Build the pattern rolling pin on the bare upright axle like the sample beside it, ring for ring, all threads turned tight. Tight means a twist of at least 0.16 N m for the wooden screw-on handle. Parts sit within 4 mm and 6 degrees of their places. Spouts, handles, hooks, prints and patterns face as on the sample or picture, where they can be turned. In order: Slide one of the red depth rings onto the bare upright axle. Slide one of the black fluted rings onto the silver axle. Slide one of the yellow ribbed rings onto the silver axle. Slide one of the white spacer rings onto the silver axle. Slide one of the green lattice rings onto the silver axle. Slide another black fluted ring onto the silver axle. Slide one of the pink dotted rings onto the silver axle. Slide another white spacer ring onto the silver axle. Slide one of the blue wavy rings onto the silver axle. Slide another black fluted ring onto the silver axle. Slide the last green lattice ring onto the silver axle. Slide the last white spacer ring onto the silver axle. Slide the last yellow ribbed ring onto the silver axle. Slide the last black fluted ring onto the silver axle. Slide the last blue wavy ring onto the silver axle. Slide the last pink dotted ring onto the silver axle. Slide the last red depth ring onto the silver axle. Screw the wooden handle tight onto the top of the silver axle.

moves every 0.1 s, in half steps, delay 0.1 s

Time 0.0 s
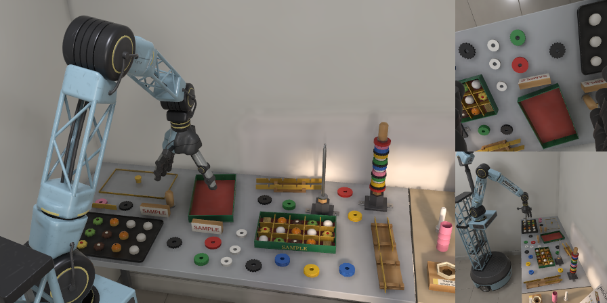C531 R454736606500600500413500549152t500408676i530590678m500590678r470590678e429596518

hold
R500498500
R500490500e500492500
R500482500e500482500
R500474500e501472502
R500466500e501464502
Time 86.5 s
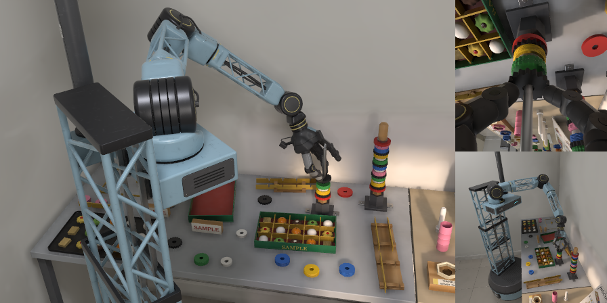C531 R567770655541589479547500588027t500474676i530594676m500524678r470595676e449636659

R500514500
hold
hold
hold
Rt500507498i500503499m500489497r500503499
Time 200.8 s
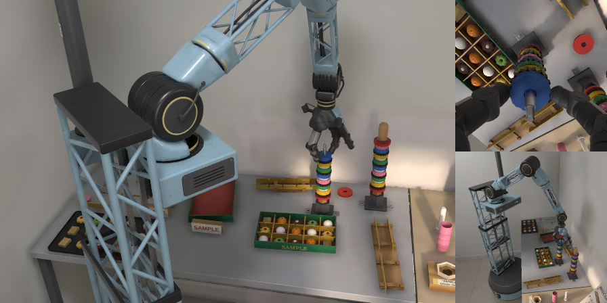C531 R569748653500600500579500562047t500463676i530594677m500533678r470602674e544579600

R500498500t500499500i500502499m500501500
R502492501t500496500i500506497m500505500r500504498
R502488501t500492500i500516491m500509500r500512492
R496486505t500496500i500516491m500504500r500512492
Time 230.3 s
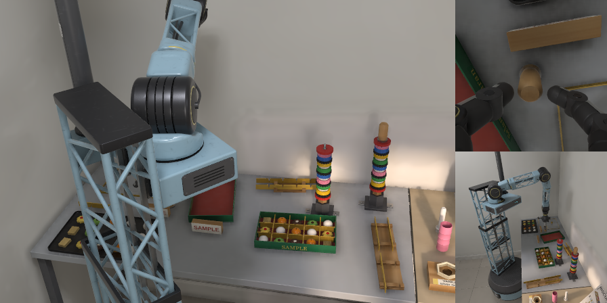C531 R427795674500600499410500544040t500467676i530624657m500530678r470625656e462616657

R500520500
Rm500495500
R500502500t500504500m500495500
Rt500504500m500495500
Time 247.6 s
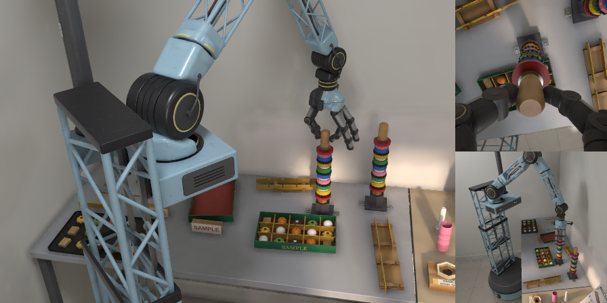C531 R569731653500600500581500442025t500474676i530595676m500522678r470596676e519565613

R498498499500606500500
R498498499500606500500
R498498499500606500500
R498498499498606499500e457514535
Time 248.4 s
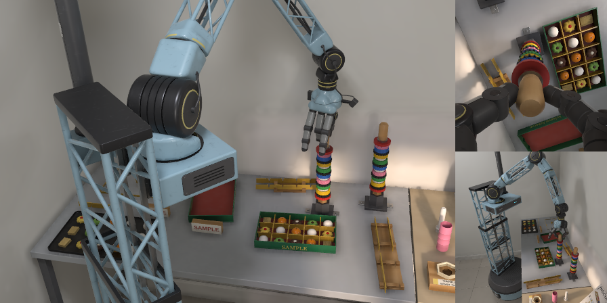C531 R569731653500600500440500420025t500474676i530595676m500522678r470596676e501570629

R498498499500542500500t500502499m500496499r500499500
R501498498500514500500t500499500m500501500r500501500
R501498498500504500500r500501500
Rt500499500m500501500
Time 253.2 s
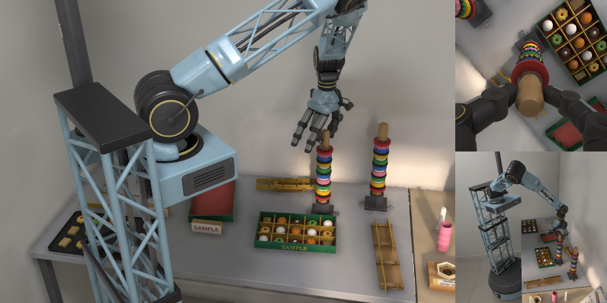C531 R568731653500600500421500439025t500474676i530615665m500522678r470615665e562582569

R499498502500582500500i500492505r500492505
R499498502500588500500i500492505r500492505
R499498502501590498500i500492505r500492505
R500498500501592498500i500492505r500492505
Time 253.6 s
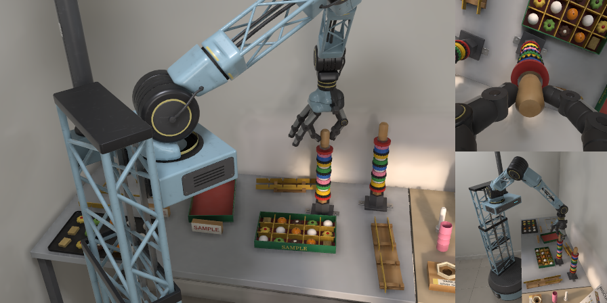C531 R568731653500600500400500497025t500474676i530605671m500522678r470605671e558577574

R500498500500592500500i500492504r500492504e474480528
R500498500500594500500
R502498501500598500500
R500498500500600500500i500497501r500497501
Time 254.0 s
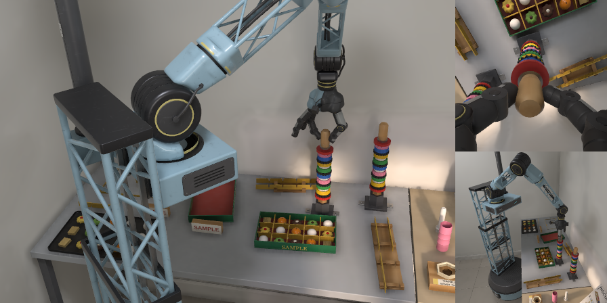C531 R568731653500600500422500563025t500474676i530597675m500522678r470597676e551572581

R500498500500600500500
R501498498500602500500
R503498499500606500500
R503498499500608500500
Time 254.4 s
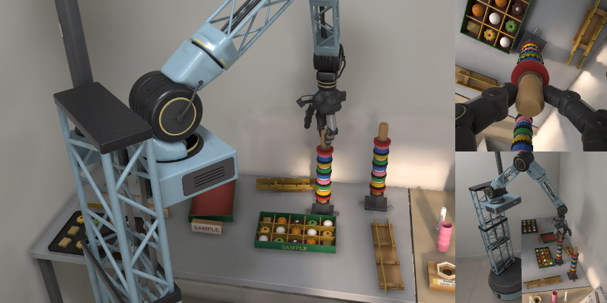C531 R569731653500600500489500599025t500474676i530594676m500522678r470594676e544568589

R501498498501606498500
R501498498500606500500
R501498498500606500500
R501498498500606500500
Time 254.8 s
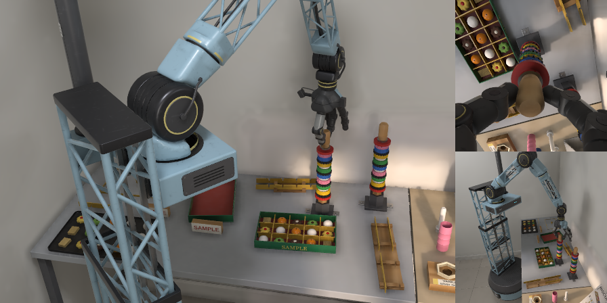C531 R569731653500600500565500576025t500474676i530594676m500522678r470594676e535565598

R499498497500606500500
R498498499500606500500
R500498500498606499500e461500537
R500498500498606499500
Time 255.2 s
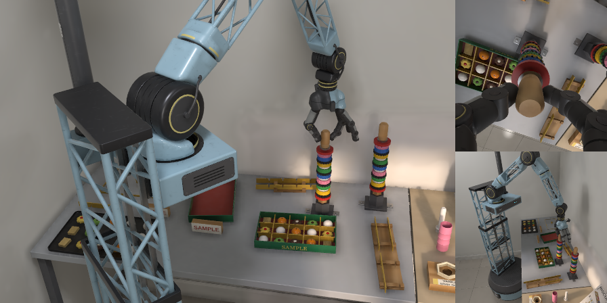C531 R569731653500600500599500514025t500474676i530594676m500522678r470594676e526564607

R498498499500606500500
R499498497501606498500
R499498497501606498500
R498498499500606500500
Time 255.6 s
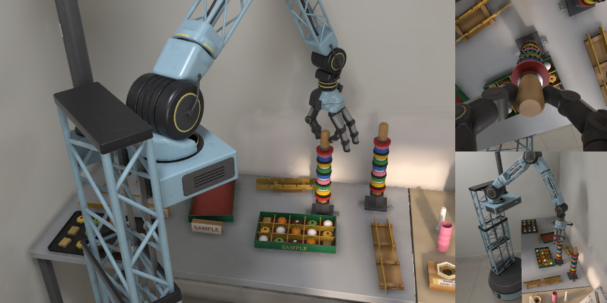C531 R569731653500600500572500430025t500474676i530594676m500522678r470594676e518565615

R498498499500606500500
R498498499500606500500
R498498499500606500500
R497498501500604500500
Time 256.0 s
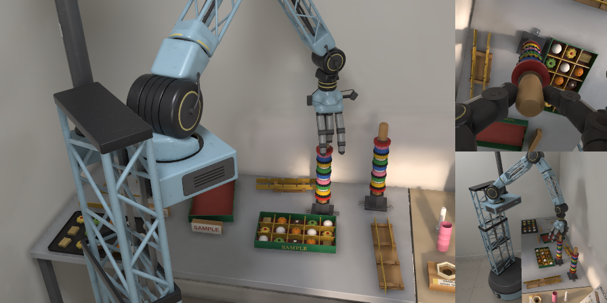C531 R569731652500600500498500400025t500474676i530594676m500522678r470594676e508567623

R497498501500602500500
R500498500500594500500
R500498500500580500500t500512496m500482493
R500498500498550499500t500505499m500493498
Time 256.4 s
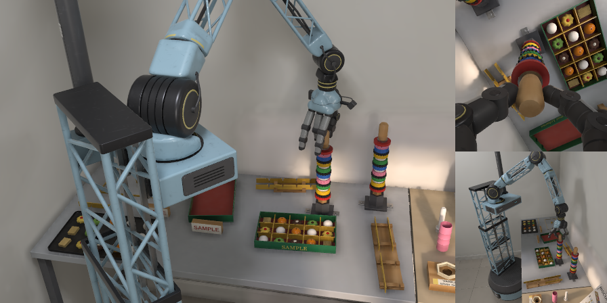C531 R569731653500600500431500428025t500474676i530594676m500522678r470594676e499572631

R498498499498520499500t500499500m500501500
R498498499501506498500
Rt500499500
R501500498500500500500m500500499
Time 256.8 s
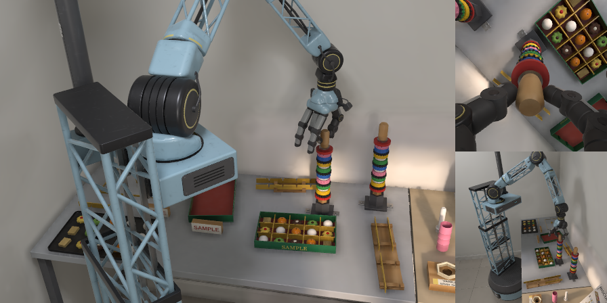C531 R568731653500600500420500440029t500472676i530594676m500524678r470594676e496573633

R501500498499494502500t500498500m500502500
R501500498500468500500t500495500i500509496m500506500r500509496
R501500498500438500500t500494499i500519490m500506500r500517491
R501498498500416500500t500497500i500520489m500504500r500517491
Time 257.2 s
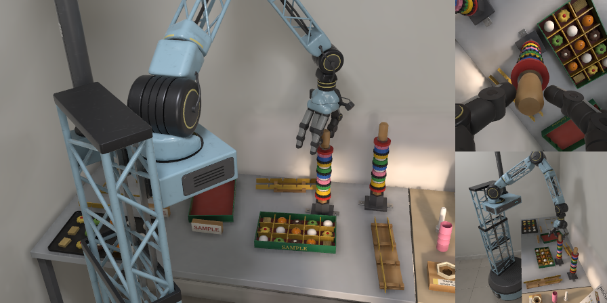C531 R568731653500600500431500428035t500469676i530599674m500527678r470599675e497573632

R502498501500406500500t500500499i500516489m500501500r500516489
R500500500500400500500t500502500i500512491r500514489
R500500500500396500500i500509492r500512491
R500498500500396500500i500507494
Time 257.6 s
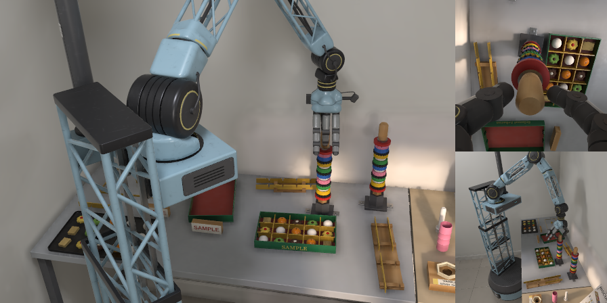C531 R568731653500600500497500400038t500468676i530620661m500529678r470618662e505569626

R502500501500398500500r500504497
R500500500499398502500i500505496
R500498500499396502500
R500498500500396500500i500503497e546490457
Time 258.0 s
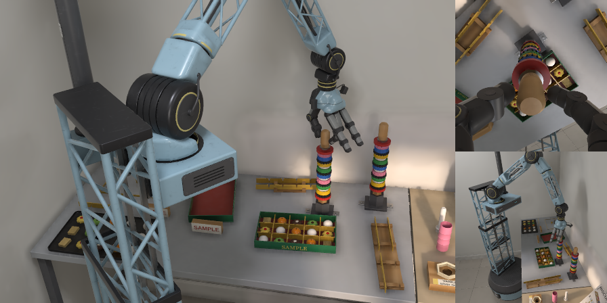C531 R569731653500600499569500428037t500469676i530623658m500529678r470625657e514566618

R500500500500398500500
R501500498500398500500
R500500500499396502500
R500500500499396502500
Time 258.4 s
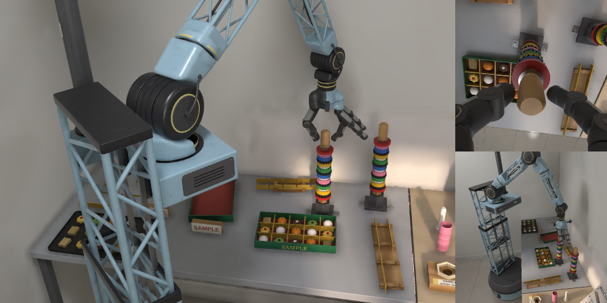C531 R569731653501600500600499499037t500469676i530625657m500529678r470625657e523564610

R500500500500398500500
R501500498500398500500
R500500500499398502500
R500500500499398502500
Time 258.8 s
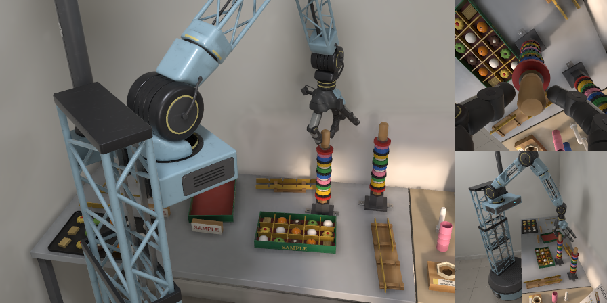C531 R569731653501600499571500571037t500469676i530625657m500529678r470625657e531565602

R501500498499398502500
R498500499500396500500
R498500499500396500500
R498500499499398502500
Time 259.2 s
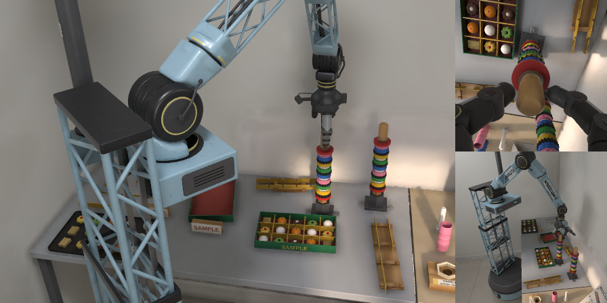C531 R568731653501600500499500600037t500469676i530625657m500529678r470625657e540567594

R500500500499398502500
R501502498500398500500e543522454
R501500498500400500500
R501500498499404502500
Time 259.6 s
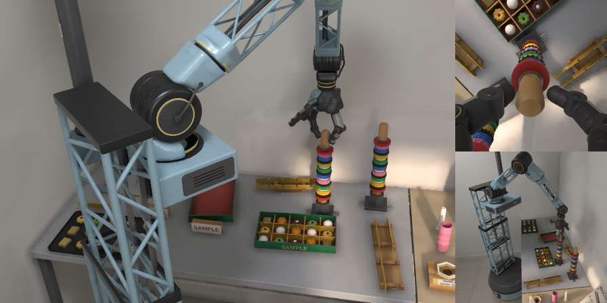C531 R568731653500600500436501576037t500469676i530625657m500529678r470625657e548570585

R500500500499406502500
R500500500500408500500
R498500499500408500500
R498500499500410500500
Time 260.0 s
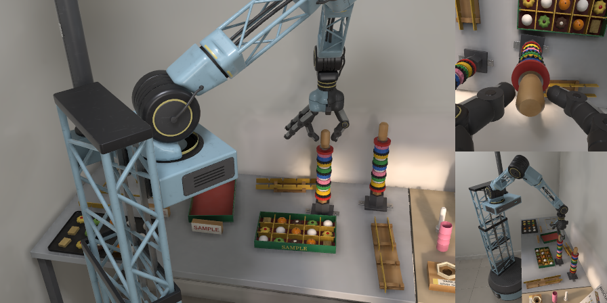C531 R569731653500600499400500505037t500469676i530625657m500529678r470625657e556576576

R501502498500410500500
R501502498500412500500t500501500m500498500
R500500500499416502500t500505500m500495500e528530467
R500500500499424502500m500495500
